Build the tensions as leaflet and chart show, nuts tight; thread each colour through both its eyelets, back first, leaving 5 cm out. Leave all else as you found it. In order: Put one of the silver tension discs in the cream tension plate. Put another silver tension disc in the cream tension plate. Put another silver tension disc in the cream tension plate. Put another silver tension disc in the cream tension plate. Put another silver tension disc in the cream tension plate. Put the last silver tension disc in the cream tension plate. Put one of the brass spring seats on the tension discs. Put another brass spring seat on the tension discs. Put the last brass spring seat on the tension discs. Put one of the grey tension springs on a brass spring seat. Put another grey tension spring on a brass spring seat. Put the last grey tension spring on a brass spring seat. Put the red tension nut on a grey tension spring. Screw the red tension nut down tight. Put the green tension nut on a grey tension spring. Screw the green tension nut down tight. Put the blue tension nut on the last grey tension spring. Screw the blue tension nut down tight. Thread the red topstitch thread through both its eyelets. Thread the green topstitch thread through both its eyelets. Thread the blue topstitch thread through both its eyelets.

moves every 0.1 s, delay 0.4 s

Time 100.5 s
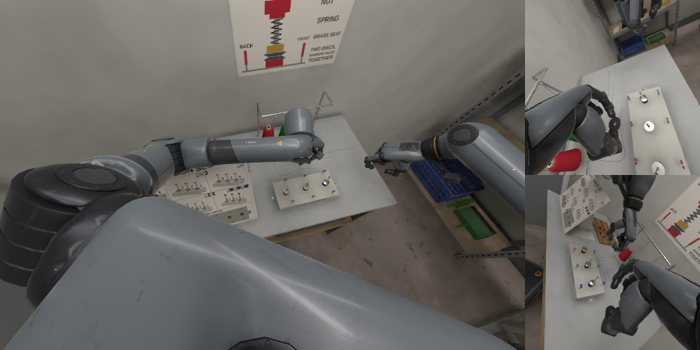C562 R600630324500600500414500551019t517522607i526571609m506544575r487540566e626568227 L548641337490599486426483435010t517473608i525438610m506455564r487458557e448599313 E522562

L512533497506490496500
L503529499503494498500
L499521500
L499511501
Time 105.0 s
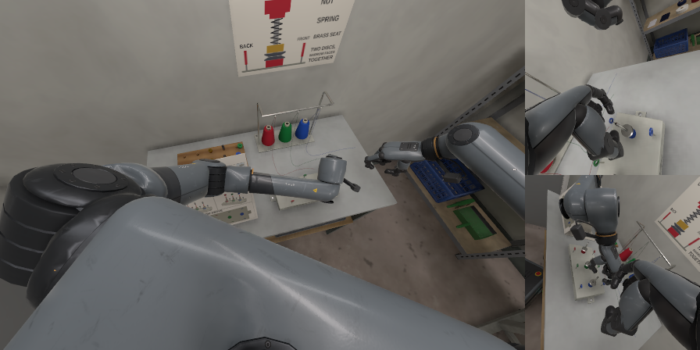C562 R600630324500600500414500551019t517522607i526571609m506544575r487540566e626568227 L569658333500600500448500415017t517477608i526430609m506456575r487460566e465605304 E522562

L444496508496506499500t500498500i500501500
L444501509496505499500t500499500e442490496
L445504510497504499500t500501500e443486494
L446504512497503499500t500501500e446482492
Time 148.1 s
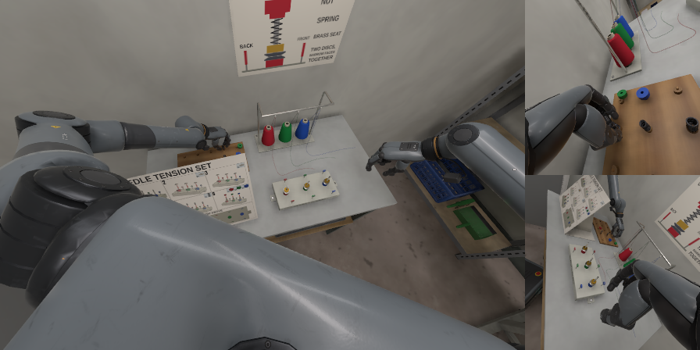C562 R600630324500600500414500551021t517520623i526572625m506544575r487540567e626568227 L453676380500600500428500430015t517469623i525437624m506438624r487460567e401570306 E522562

Lt500497500i500504500m500505500
Lt500496500i500504500m500505500
Lt500501500i500504500m500499500
Lt500499500i500501500m500501500
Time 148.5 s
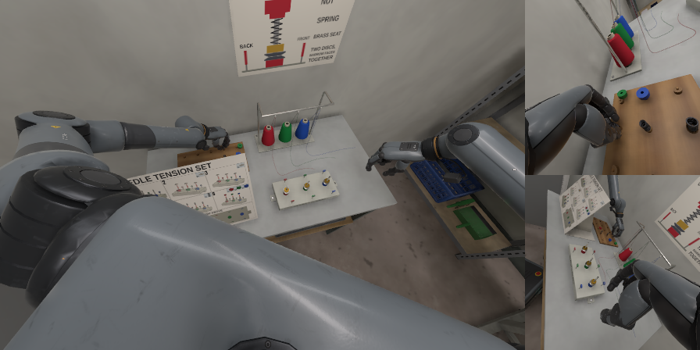C562 R600630324500600500414500551021t517520623i526572625m506544575r487540567e626568227 L453676380500600500428500430007t517465623i525442624m506442624r487460567e401570306 E522562

Lt500495498i500501499m500503498r500500499
Lt501490497i500502499m500506498r500500497
Lt501491498m500504498
Lt500493498m500504498r500500497
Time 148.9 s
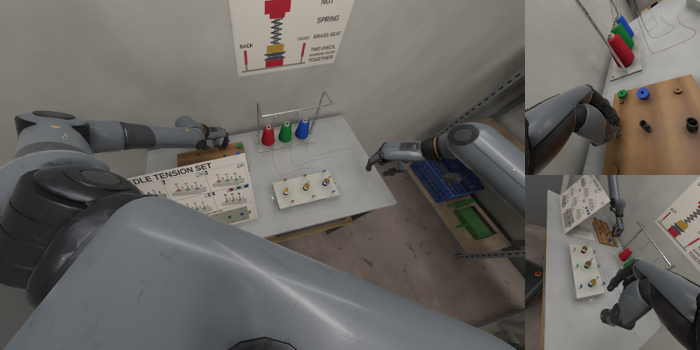C562 R600630324500600500414500551021t517520623i526572625m506544575r487540567e626568227 L453676380500600500428500430006t517466624i524445625m506443625r487460567e401570306 E522562

Li500503499r500500497
Lr500500497
Lr500500497
hold
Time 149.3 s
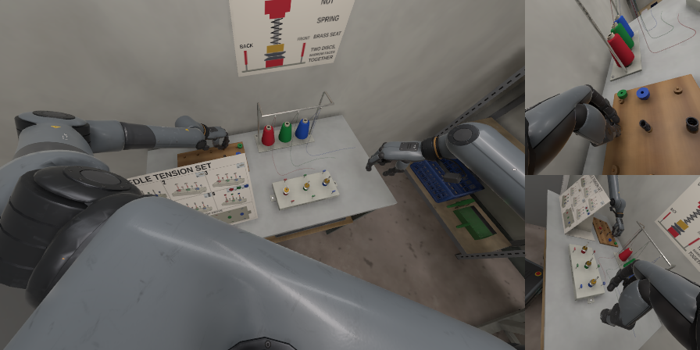C562 R600630324500600500414500551021t517520623i526572625m506544575r487540567e626568227 L453676380500600500428500430003t517464623i524444625m506444625r487460564e401570306 E522562

L500499500r500500497
L500492500
L500484500500499500500
L501478498499498501500r500499499
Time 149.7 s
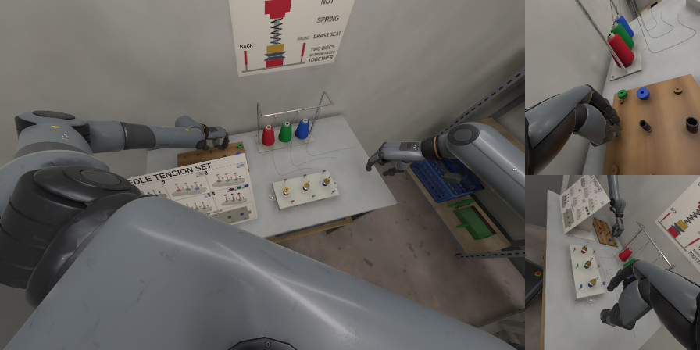C562 R600630324500600500414500551021t517520623i526572625m506544575r487540567e626568227 L453676380500600500428500430003t517464623i524445624m506444625r487460561e401570306 E522562

L505472496497497502500
L514467487494496504500
L524465479492494505500t501493498i500503499m500505498r500499499
L533469473492494504500t501492498
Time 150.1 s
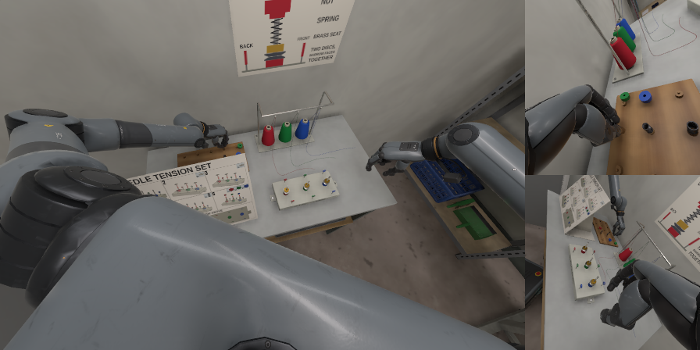C562 R600630324500600500414500551021t517520623i526572625m506544575r487540567e626568227 L453670380499600500429499429003t517464623i524445624m506444625r487459558e398567304 E522562

L538476471493495504500t501491497i500504498r500499499
L542482471495497503500r500499499
L545486472496497502500m500506497e508508508
L546489472497498501500
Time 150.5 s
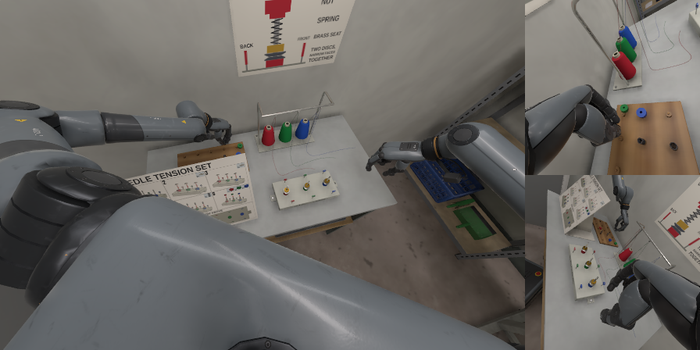C562 R600630324500600500414500551021t517520623i526572625m506544575r487540567e626568227 L462656372494599489435488425003t517464623i524445624m506444625r487458557e395561303 E522562

L546491473498498500500
L546492473
L545492472501499499500
L545492469503499498500
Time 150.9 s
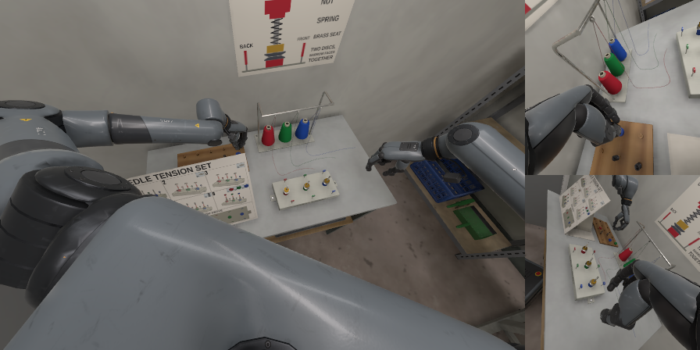C562 R600630324500600500414500551021t517520623i526572625m506544575r487540567e626568227 L481649359491598483440481423002t517463623i524445624m506444625r486457556e398564305 E522562

L544493467504499498500
L541494465504498498500e522526505
L540494463505498497500e524527503
L537497461506497497500e526531498
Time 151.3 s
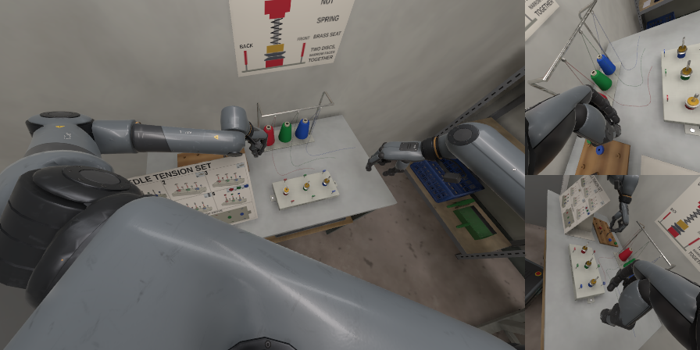C562 R600630324500600500414500551021t517520623i526572625m506544575r487540567e626568227 L501646347492598484441483421002t517463623i524445624m506444624r486457556e405575308 E522562

L533503459507496497500e527533494
L525512466507495497500
L516521476506496498500
L508522487503497499500
